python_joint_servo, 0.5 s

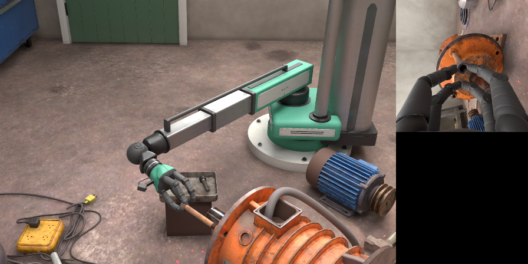R joints -48 193 193 76 -89 90, 455 807 285, -71 66 -23, 18 -15 -97, 16, tips 18 -13 145, 18 18 147, -18 4 143, -18 -6 143. Torso joints 12. Camera 349 1907 1184, 6 -86 -51, -100 -6 -1
arm.servo_j([-0.838, 0.193, 0.193, 1.334, -1.552, 1.565])
arm.gripper.move(0.016)
arm.move_thumb(0.018, -0.013, 0.145)
arm.move_index(0.018, 0.018, 0.147)
arm.move_middle(-0.018, 0.004, 0.143)
arm.move_ring(-0.018, -0.006, 0.143)
torso.move(0.012)

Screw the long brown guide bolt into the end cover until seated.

arm.servo_j([-0.840, 0.197, 0.197, 1.385, -1.550, 2.571])
arm.gripper.move(0.001)
arm.move_thumb(0.019, -0.002, 0.140)
arm.move_index(0.017, 0.000, 0.140)
arm.move_middle(-0.018, -0.010, 0.136)
arm.move_ring(-0.018, 0.008, 0.136)
